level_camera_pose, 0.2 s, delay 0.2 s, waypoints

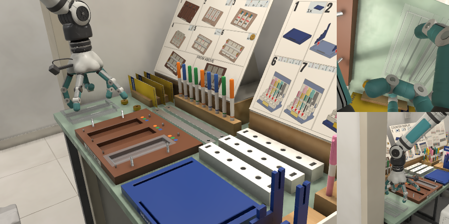R -261 332 925, 3 100 -6, 10 6 99, 118, tips 0 -119 127, 58 -19 147, -13 -17 94, -36 49 147, -111 -36 129. Base. Camera 392, -3 39 92, 100 9 0
R435583481503600494510506599118t500500500i500500500m500500500r500500500l500500500 B500500500

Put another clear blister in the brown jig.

R435590481503600494510505599117t500499500m500500501r501499500
